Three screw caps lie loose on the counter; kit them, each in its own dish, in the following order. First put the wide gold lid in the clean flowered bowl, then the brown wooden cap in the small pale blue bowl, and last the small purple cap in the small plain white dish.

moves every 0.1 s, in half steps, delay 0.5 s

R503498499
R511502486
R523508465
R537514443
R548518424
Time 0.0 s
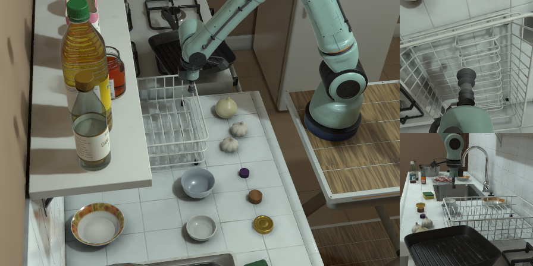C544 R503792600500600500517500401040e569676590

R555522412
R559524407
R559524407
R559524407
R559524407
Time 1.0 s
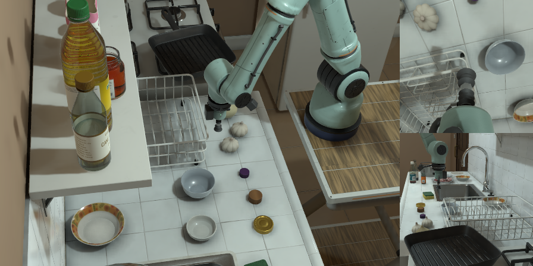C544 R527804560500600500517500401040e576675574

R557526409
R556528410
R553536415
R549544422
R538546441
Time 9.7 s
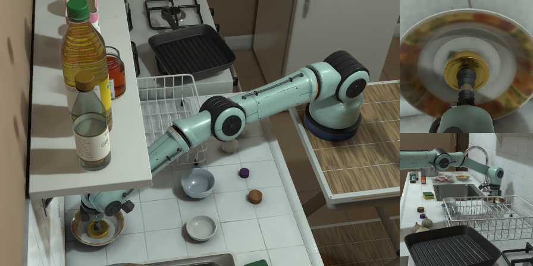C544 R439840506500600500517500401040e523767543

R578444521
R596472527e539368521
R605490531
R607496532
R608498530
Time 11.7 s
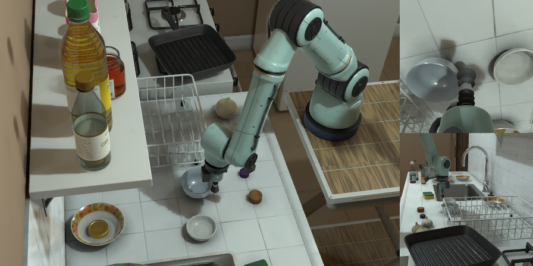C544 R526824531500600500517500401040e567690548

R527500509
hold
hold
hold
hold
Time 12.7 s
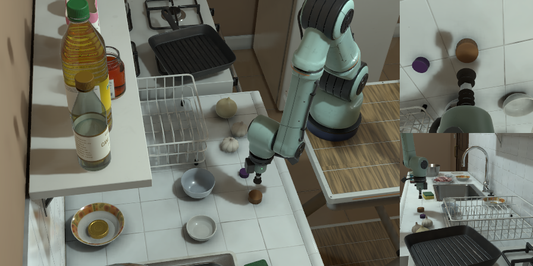C544 R552825538500600500517500401040e578685546

R502528501
R502514501
hold
hold
hold
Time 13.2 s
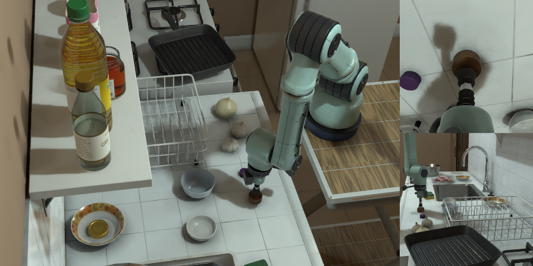C544 R552838538500600500517500401040e570697534

hold
R502474501
R500446500
R486422503
R466414505
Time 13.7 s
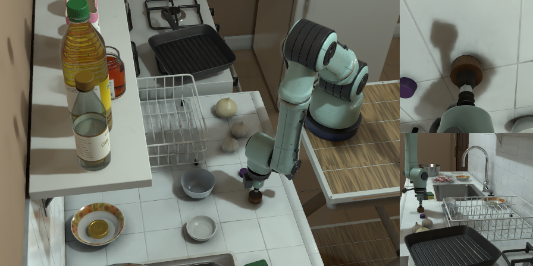C544 R552840538500600500517500401000e569699533

R437432511
R410456514e467482562
R397480515
R394494518
R398502518
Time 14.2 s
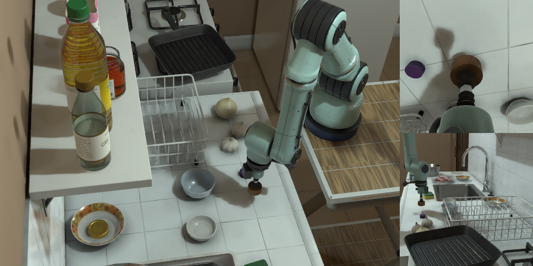C544 R546823539500600500517500401000e575686546

R406502516
R426504511
R448506508
R474504505
hold
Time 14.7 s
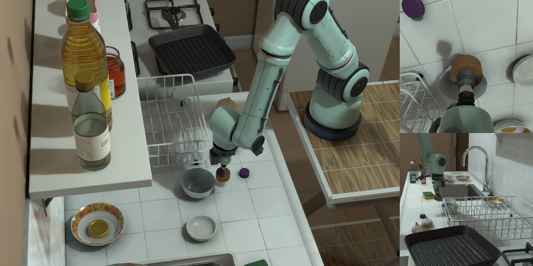C544 R518820543501600500517500401000e562687558

hold
hold
hold
hold
R501498498
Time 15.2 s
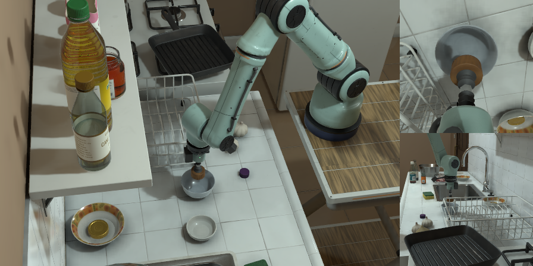C544 R508821545500600500517500401000e555691560

hold
R503498499
R503498499
hold
R502502501
R502524501
R502544501
R502552501
R502552501
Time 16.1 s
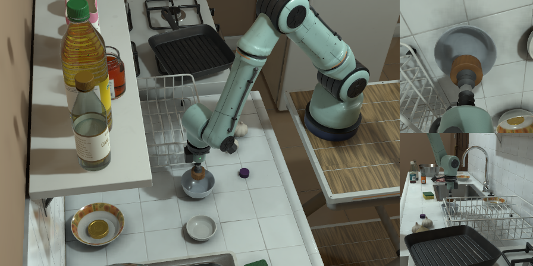C544 R509821544500600500517500401000e555691560

R502544501
R502534501
R502524501
R502516501499500502530
hold
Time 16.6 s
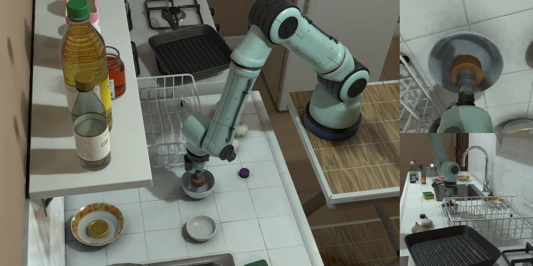C544 R509832545500600500517500401000e549698555

R503500499500500500500
hold
hold
hold
hold
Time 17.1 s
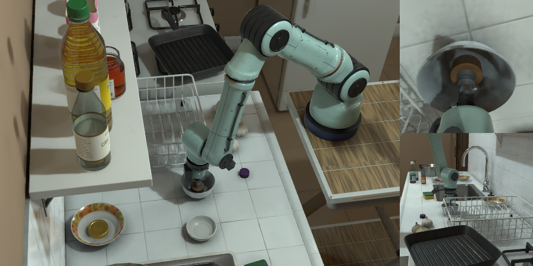C544 R509838545500600500517500401040e546703552

hold
R502478501
R505456503
R523440512
R542438519
R564454529
R579474539
R587488541
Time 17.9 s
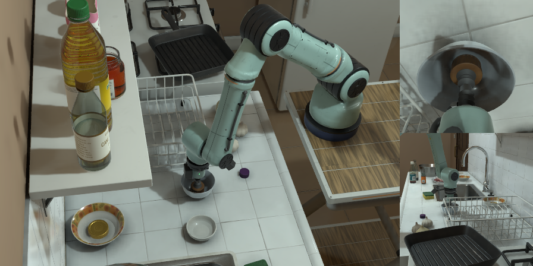C544 R509835545500600500517500401040e548699554

R590498540
R584502539
R574502535
R558504528
R541506518
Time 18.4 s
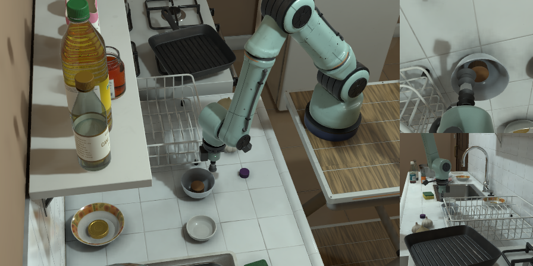C544 R527824553500600500517500401040e561687559

R523502509
hold
hold
hold
hold
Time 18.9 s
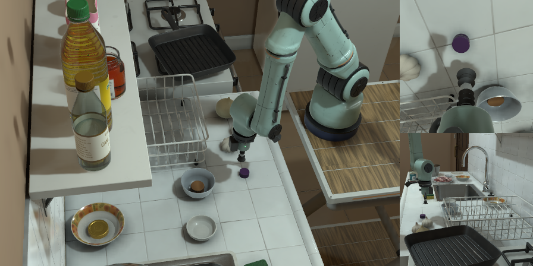C544 R544826562500600500517500401040e567685557

hold
R501500503
hold
R502498501
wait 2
R502526501
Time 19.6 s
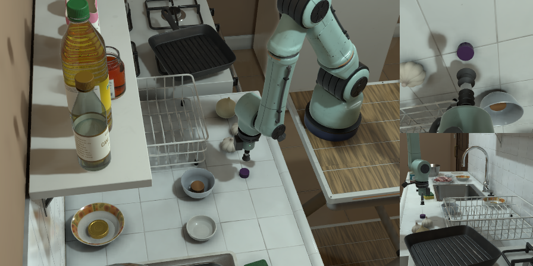C544 R545826562500600500517500401040e567685557

R502552501
R502558501
R503552499500500500460e446552477
R503542499e457542486
R503528499
R502514501
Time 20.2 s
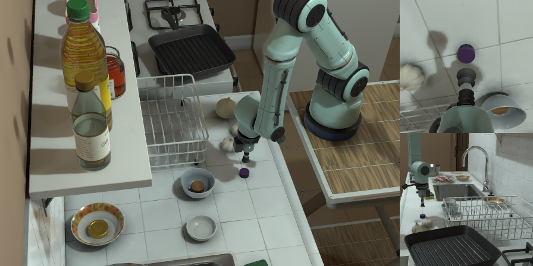C544 R545833562500600500517500401040e561690553

hold
hold
R502478501
R498450499
R495424490
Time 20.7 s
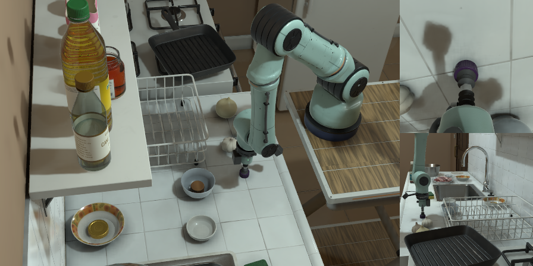C544 R545841562500600500517500401000e552700549

R487414476
R470428449
R457454425
R449478413
R447492410
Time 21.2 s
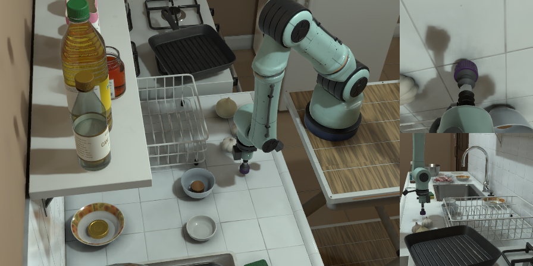C544 R544829560500600500517500401000e561691552

R445498409
R445500409
R445500409
R444500410
R448504415
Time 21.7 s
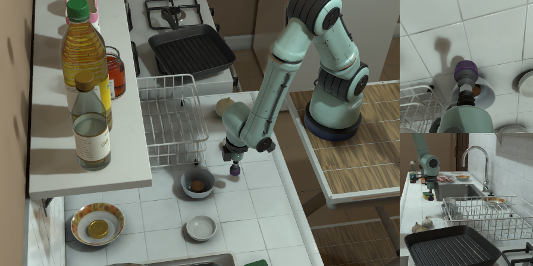C544 R531821539500600500517500401000e572686548

R453508423
R464512439
R476512458
R487506478
hold
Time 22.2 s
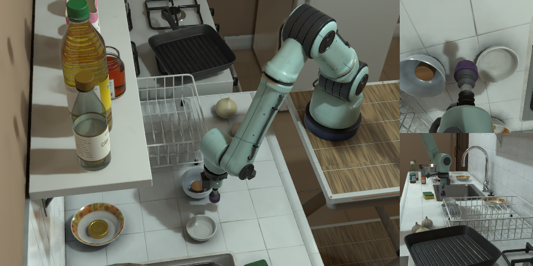C544 R517821516500600500517500401000e568696538

hold
hold
R502520501
R501542503
R501548503
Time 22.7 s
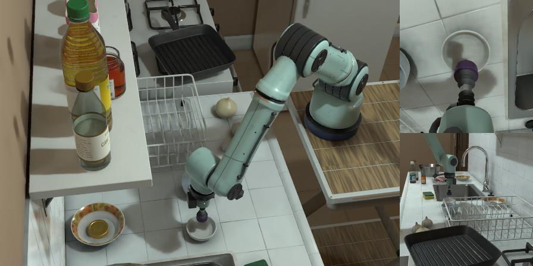C544 R511824506500600500517500401000e565702533

R502544501
R502538501
R502530501
R500520500
R502514501500500500530
hold
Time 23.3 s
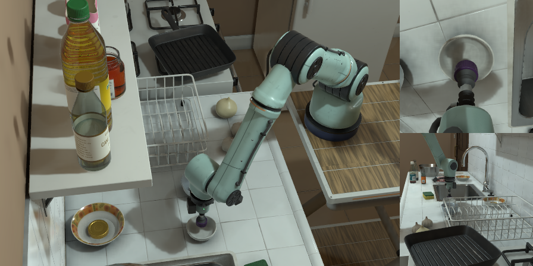C544 R511832506500600500517500401000e561708529

hold
hold
hold
hold
hold
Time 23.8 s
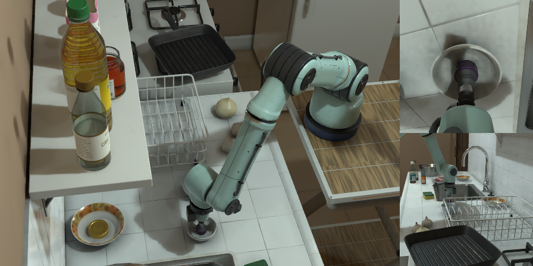C544 R511839506500600500517500401000e559712527

hold
R502476501
R502450501
R502426501
R502410501
R502406501
R502412501
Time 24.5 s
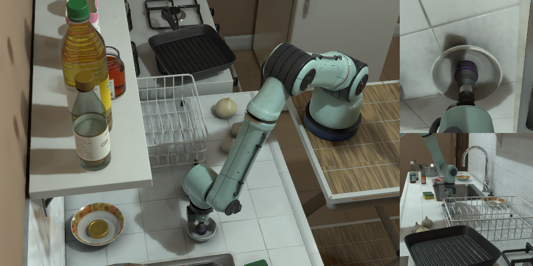C544 R511837507500600500517500401040e560710528

R502428501
R502450501
R502474501
hold
hold
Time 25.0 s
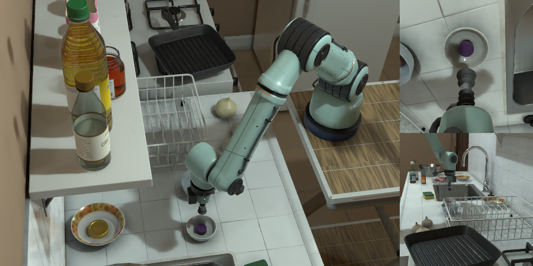C544 R511815506500600500517500401040e568697536

hold
hold
hold
hold
hold
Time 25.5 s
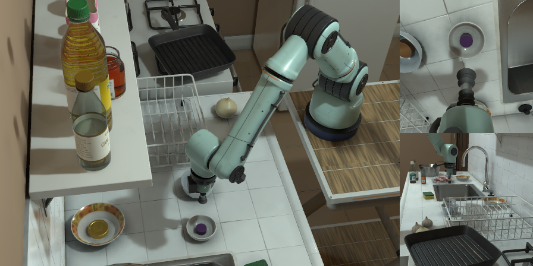C544 R511808506500600500517500401040e570693539

hold
hold
hold
hold
hold
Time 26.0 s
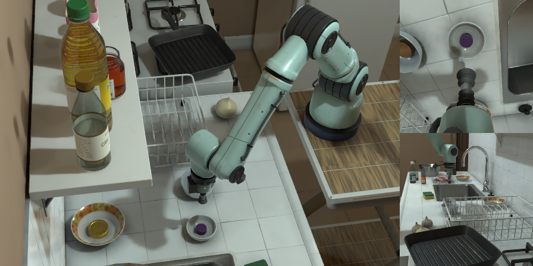C544 R511808506500600500517500401040e570693539

hold
hold
hold
hold
hold
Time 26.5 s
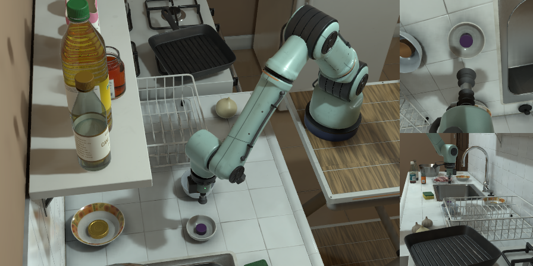C544 R511808506500600500517500401040e570693539

done
